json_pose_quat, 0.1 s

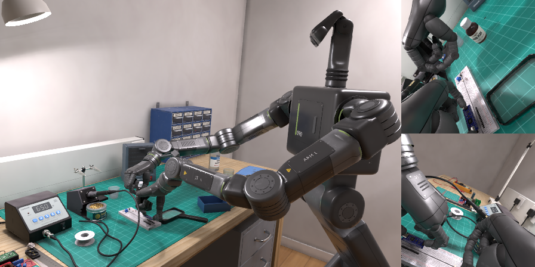R 614 -147 69, 12 42 -90, 74 57 36, 0, tips 18 39 106, 20 51 108, 7 44 69, -10 41 61, -21 40 55. L 565 -61 25, 16 14 -98, -66 75 0, 24, tips 16 -20 107, 16 -73 108, 6 -44 67, -10 -41 60, -21 -41 54. Camera 574 897 502, -17 -97 -18, -99 16 7
{"right": {"position": [0.614, -0.147, 0.069], "rotation": [0.034, -0.409, -0.885, -0.220], "gripper": 0.000, "thumb": [0.018, 0.039, 0.106], "index": [0.020, 0.051, 0.108], "middle": [0.007, 0.044, 0.069], "ring": [-0.010, 0.041, 0.061], "little": [-0.021, 0.040, 0.055]}, "left": {"position": [0.565, -0.061, 0.025], "rotation": [0.099, -0.348, 0.931, 0.038], "gripper": 0.024, "thumb": [0.016, -0.020, 0.107], "index": [0.016, -0.073, 0.108], "middle": [0.006, -0.044, 0.067], "ring": [-0.010, -0.041, 0.060], "little": [-0.021, -0.041, 0.054]}}

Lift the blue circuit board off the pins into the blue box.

{"right": {"thumb": [0.018, 0.041, 0.105], "index": [0.020, 0.050, 0.107], "ring": [-0.010, 0.041, 0.062], "little": [-0.021, 0.040, 0.056]}, "left": {"position": [0.557, -0.065, 0.035], "gripper": 0.021, "thumb": [0.016, -0.022, 0.106], "index": [0.017, -0.071, 0.107], "middle": [0.006, -0.043, 0.067], "little": [-0.021, -0.041, 0.055]}}
